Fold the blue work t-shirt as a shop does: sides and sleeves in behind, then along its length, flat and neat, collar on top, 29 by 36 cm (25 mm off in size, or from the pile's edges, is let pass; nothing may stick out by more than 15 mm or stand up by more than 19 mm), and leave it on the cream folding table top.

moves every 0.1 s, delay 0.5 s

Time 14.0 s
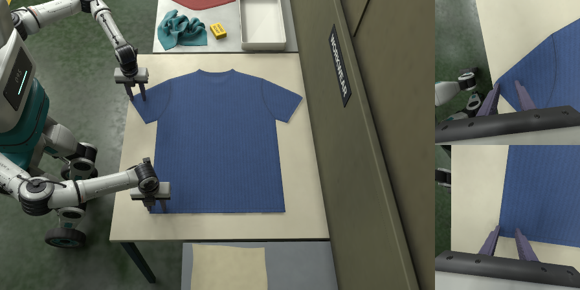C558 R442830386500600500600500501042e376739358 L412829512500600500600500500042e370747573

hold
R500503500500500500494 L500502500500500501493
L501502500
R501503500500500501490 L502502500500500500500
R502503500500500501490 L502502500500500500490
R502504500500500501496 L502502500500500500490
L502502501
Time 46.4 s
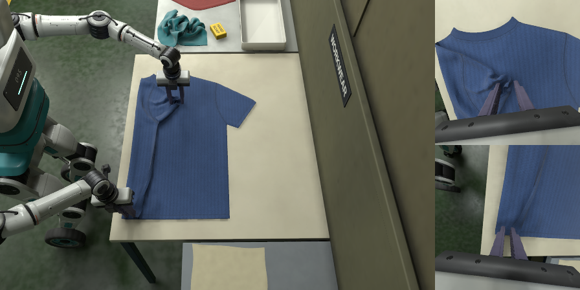C558 R419828379519598501598481501015e351736335 L454827506500600501600500501037e387749538

L500500500500500500492
hold
R500500500500500499500 L500500501500500500497
R500501500
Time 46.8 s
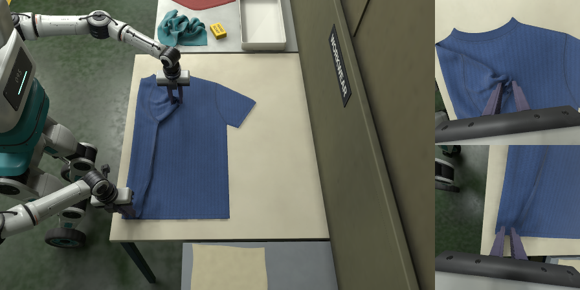C558 R419828379520598501598480501015e351736335 L454827506500600501600500501021e387749538

L500499500500500500496
hold
R500501500500500499500 L501500500500500500495
hold
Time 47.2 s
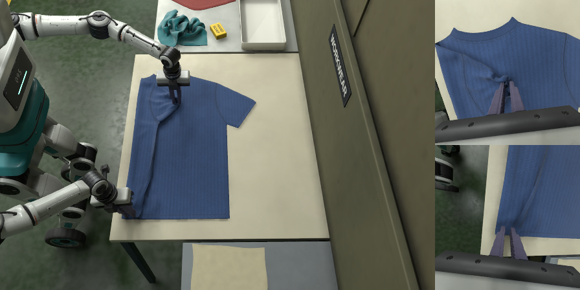C558 R419828379522598501598478501015e350736334 L454827507500600501600500501010e387749538

hold
hold
R501501500500500501504 L500499500
R502501500500500503508 L500498500
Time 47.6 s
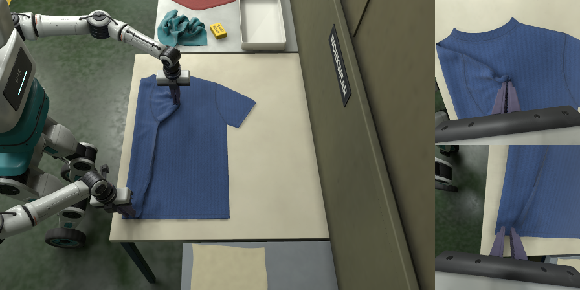C558 R419828379523597500597477501015e350736334 L454826507500600501600500501002e387749538

R503501500500500504500 L501497500500500499500
R502502500500500504505 L501497500
R502502500500500503500 L501496500
R502502500500500503504 L501495499
R503502500 L501496499
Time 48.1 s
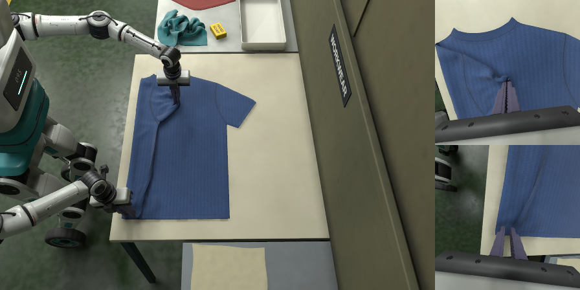C558 R419828379522598500598478501015e351736334 L454826506500600501600500501002e387749538

R503502500500500502504 L501496500500500499500
R503501500500500502500 L501496500
R502502500500500502504 L502496500
R503502500 L503497500
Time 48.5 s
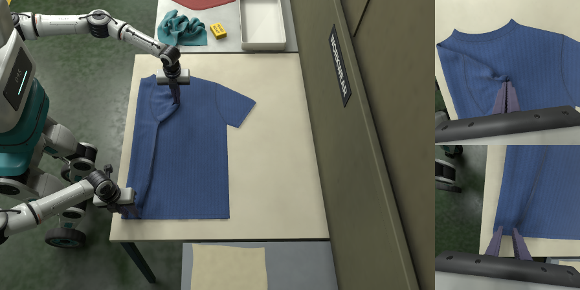C558 R420828379517599501599483501030e353736336 L455824507501600501600499501002e387748539

R502501499500500501504e505495504 L503497500500500499500
R502502499500500501500e504497504 L504497499e499494500
R502502500500500502504 L505496500500500498500
R503502500 L506496499
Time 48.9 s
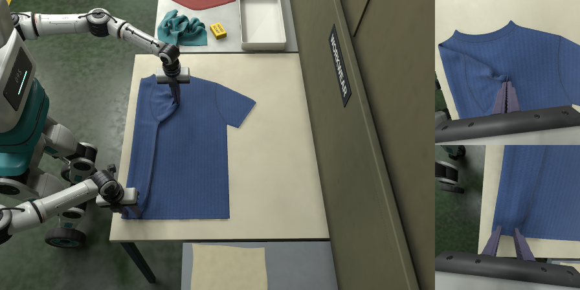C558 R422828379514599500599486500038e355736338 L455823507502600501600498501002e387748539

R503502500500500501504 L505498500500500499500
L505498500
R502502500500500501504 L506498500500500499500
R503502500 L505499500
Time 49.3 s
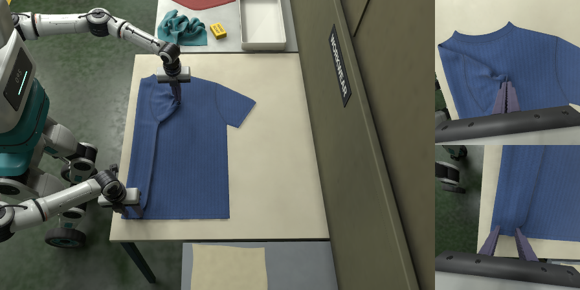C558 R422828379512599501599488500046e357735339 L457821507503600501600497501002e387746539

R503502500 L505499500500500499500
hold
hold
hold
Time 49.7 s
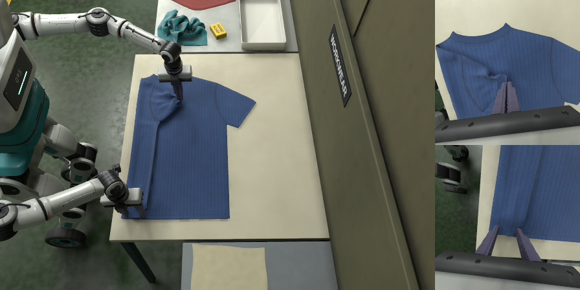C558 R423828379510599501599490500054e358735340 L459820507504600500600496501002e388745536

hold
hold
hold
hold
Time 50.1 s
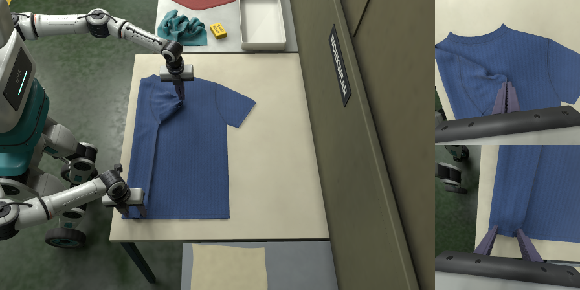C558 R424828379509600500600491500054e359735340 L460819506505600500600495501002e388745535

R502501500500500500504 L501502500
R503501500500500500508 L502503500500500499500
R503502500 L502504499
R502501500500500501512 L502504499
R502502500 L503505499500500499500
R503502500500500500504 L503506499500500498500
R503501500 L503506499
R502502500500500500504 L503505499500500499500
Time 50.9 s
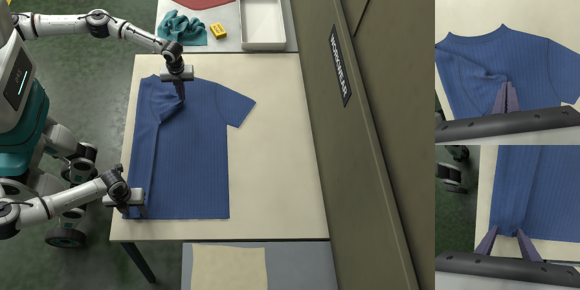C558 R425828379509600500600491500056e360735341 L461820506506600500600494501002e388746535

R503502500 L503505498500500499500
R503502500500500500504 L503505499501500498500
R503502499 L503505499
R502502499500499500504 L503505499500500499500
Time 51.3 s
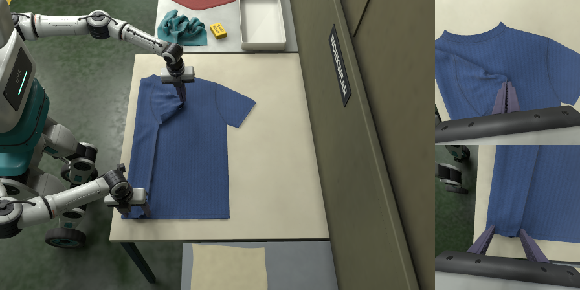C558 R426828379508600500600492500070e361735342 L462822506508600500600492501002e388747535

R503502500 L503504499
R503502500500500500500 L502503500500500499500
L501502500
hold
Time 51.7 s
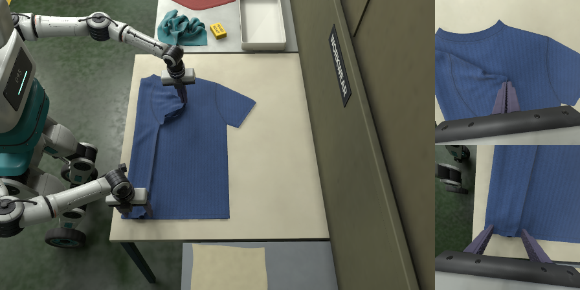C558 R427828379507600500600493500078e362736342 L463825506509600501600491501002e388748534

hold
hold
hold
hold
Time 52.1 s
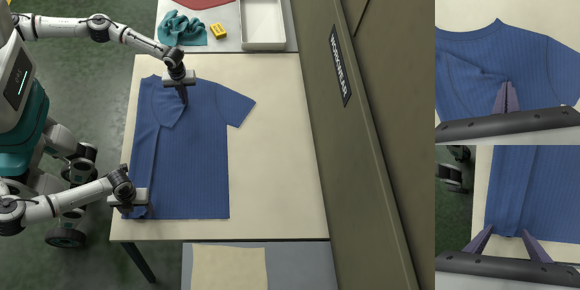C558 R428828379506600500600494501082e363736343 L464826505510599501599490501002e388749533

R500501500 L502500500500500500510
R500500500 L502500500500500500506
R501500500500500500500 L502501499
R500499500 L502501499500500500508
R500497500 L502500499
R500496500 L502499500500500500508
R500495500500500500500 L502499500
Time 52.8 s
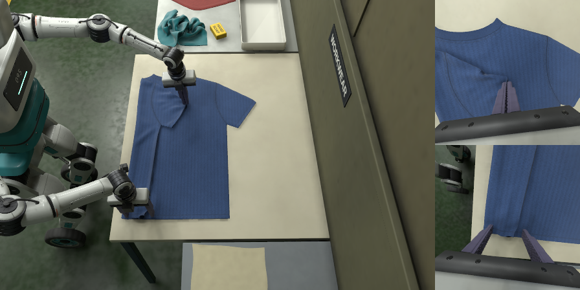C558 R427828379506600500600494501082e362736343 L464826505510599501599490501002e388749533

R500495500 L502500500500500500509
R500495500 L502500500
R500494500500500501494 L501500500500500500503
R501493500 L500498501
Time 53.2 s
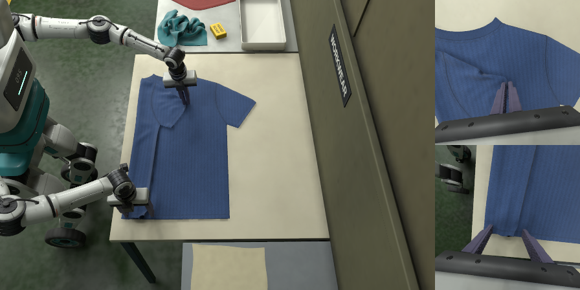C558 R427827379506600500600494501082e362735343 L465826505510599501599490501011e388749531

R502493501500500501488 L500496501500501500503
R502492501 L501492501
R503491500500500501493 L500490501500500501500
R504490500 L500489501
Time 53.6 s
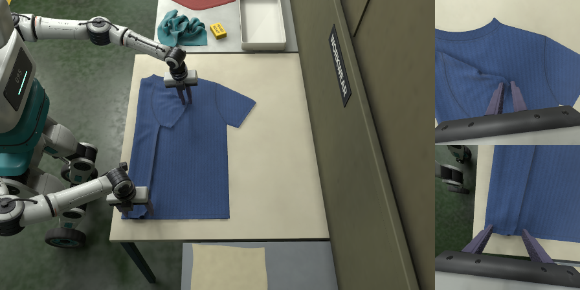C558 R427825379505600500600495501082e362734343 L466826505510600501599490501023e388749529

R504490500500500501488 L499489500500500501500
R504490500 L498488500500500502500
R505490500500500501489 L496488501500500503503
R505489500 L493488500500500504500
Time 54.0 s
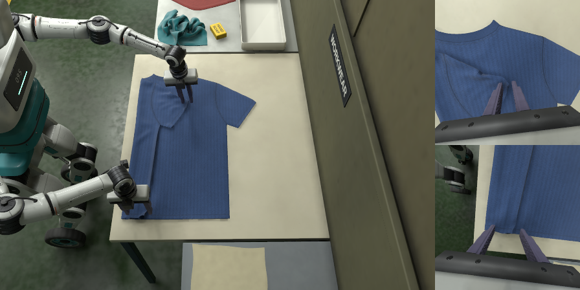C558 R428821380504600500600496501065e363733344 L466823506509600501600491501026e389748530

R506489501500500501491 L491488502500500504500
R506489500 L490488502500500503500
R506490500500500502493 L490489502500500502500
R506491500 L491490501500500502500
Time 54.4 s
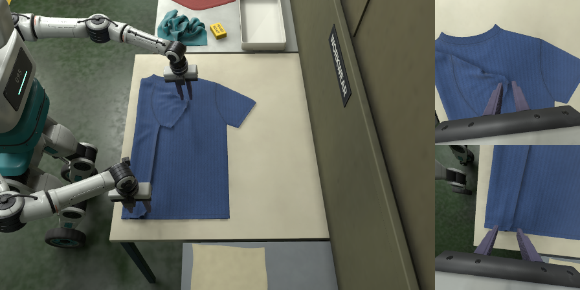C558 R430817379503600500600497501042e364732345 L465818506507600500600493501026e389745529

R505493500 L492491501500500503500
R503496500 L495494501
hold
hold
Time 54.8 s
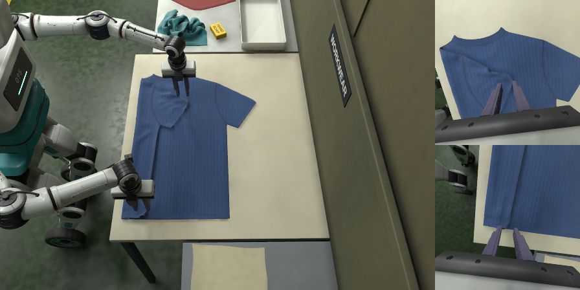C558 R433812380501600501600499501026e366730347 L461813507502600501600498501029e389743532

hold
hold
B506500500
B517500500
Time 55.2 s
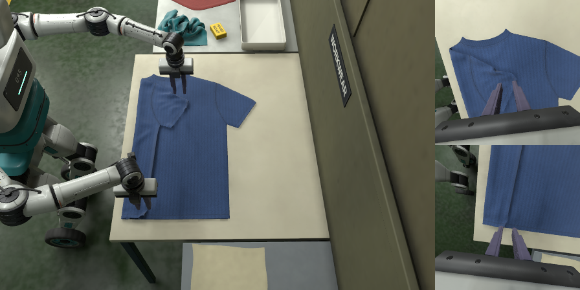C558 R434810380500600501600500501026e367730348 L459810507500600501600500501029e389741533

B530500500
B541500501
B550500501
B557500500
B562500500
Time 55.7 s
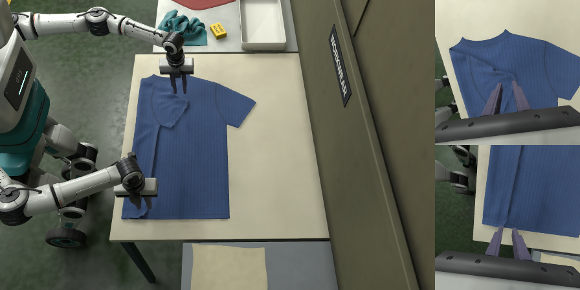C558 R437810380501600501600499501026e370730348 L461810507500600501600500501029e392742533

B564500500
B564500501
B561500501
B555500500
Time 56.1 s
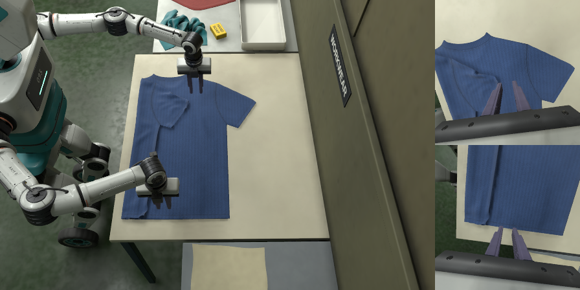C558 R458810380500600501600500501026e391730348 L482810507500600501600500501029e412742534

B547500500
B538500500
B528500500
B516500500
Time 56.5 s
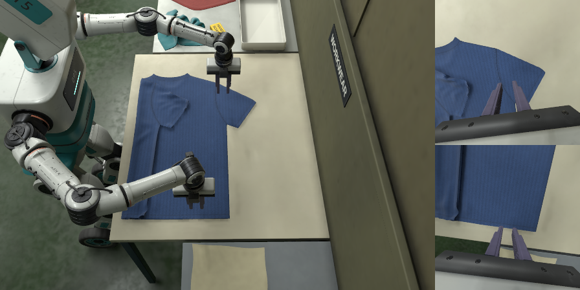C558 R486810380500600501600500501026e419730348 L510810508500600501600500501029e440742534

hold
hold
L499499500
hold
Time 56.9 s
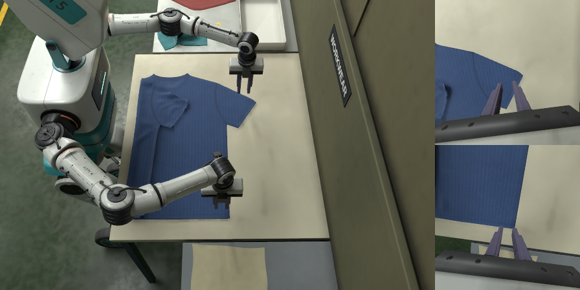C558 R504810380500600501600500501026e436730348 L528810507499600501600501501029e458742533

hold
hold
hold
R500502500 L502502500499496500500
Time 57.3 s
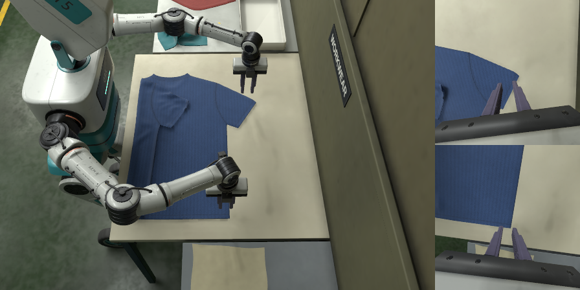C558 R505810380500600501600500501026e438730348 L529810507500600501600500501029e459742534

R500504500 L503504500499493499500
R499505499 L504505499499491499500
R499506499 L505506500498489499500
R500507499 L505507500497487499500
R500508500 L505508500497486499500
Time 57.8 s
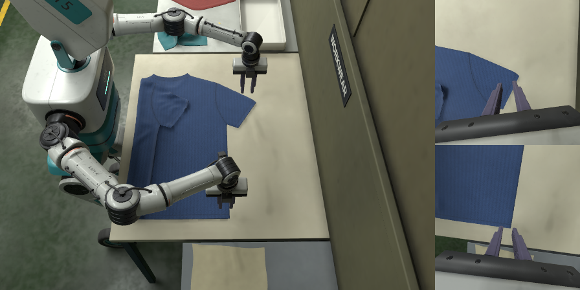C558 R505810380500600501600500501026e438730348 L529810508500600500600500502029e459742533

R500508500 L505508500498485498500
R500509499 L505509499498485498497
R500509499 L504509500497484498500
R499510500 L504510500497484499500
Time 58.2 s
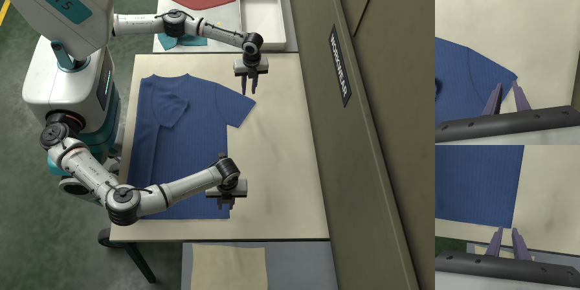C558 R505813380500600501600500501026e438731348 L531813507501600498599499517029e459743533

R499510500 L503510500497485499500
R500510499 L503510499497486498500
R500511499 L503510500498489499500
R500511500 L503510500498492500500
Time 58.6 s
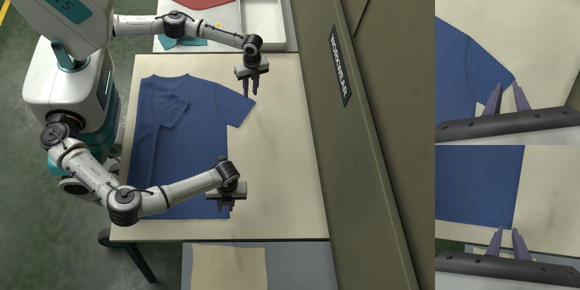C558 R505816380500600501600500501026e438733348 L533816507504600495592498539029e458746535

R500511500 L502510499498493500500
R499510500 L502510500499494499500
R499509500499500500500 L501509500499495499500
R500509499 L501508500499495500500
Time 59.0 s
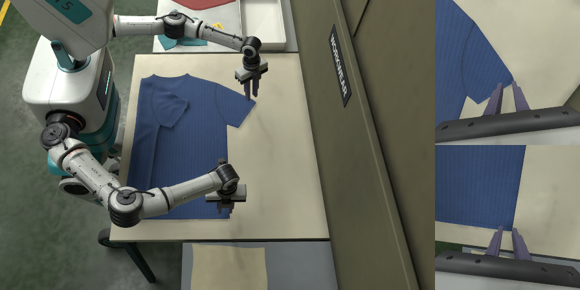C558 R504821379500600501600500501026e438735348 L534821507508599492581498559026e458749536

R501508500 L501507500499495500500
R500507500 L501506499499496499500
L500504500
hold
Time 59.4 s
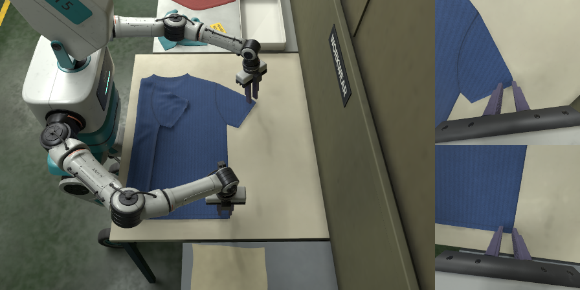C558 R504825379500600500600500501026e439737349 L535825507509599491575499566026e457751536

L500500500
hold
hold
R500501500 L500501499
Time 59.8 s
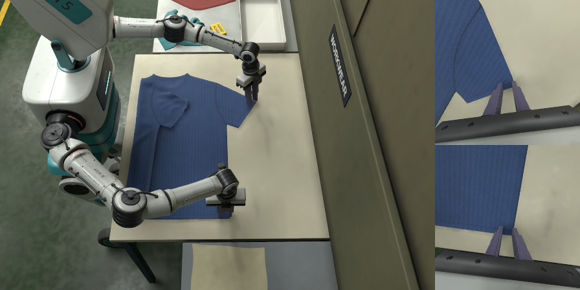C558 R504829379500600500600500501026e439738349 L535828507511599490570500571026e457753537

R500503500 L500502499
R500504500 L500503500
R500503500
R500503500 L501502500
L501502500
R500503500 L500502500
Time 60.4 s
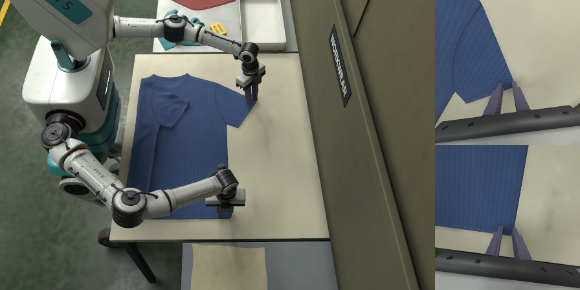C558 R504829379500600500600500501026e439738349 L535828507511599490570500571026e457753536

R500504500 L500503500
hold
hold
hold
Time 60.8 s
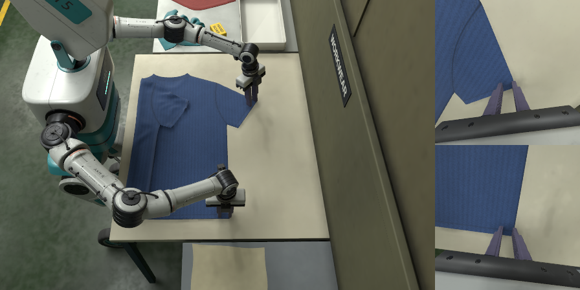C558 R504830379500600500600500501026e440738349 L536829507511599490570500571026e457753536

L501503500
hold
hold
hold
hold
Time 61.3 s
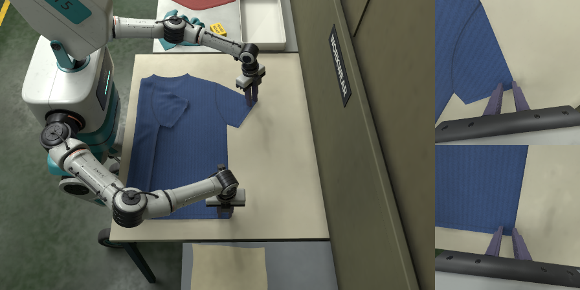C558 R504830379500600500600500501026e440738350 L535829507511599490570500571026e457753536

hold
R500504500500500500495 L500503499500500500495
R499504500
R498504500501500500490 L500503499500500500490
L499504498500500500490
R498504499500500500497 L499504498
L499504499500500500497
R498505500500500500497 L498504499500500500494
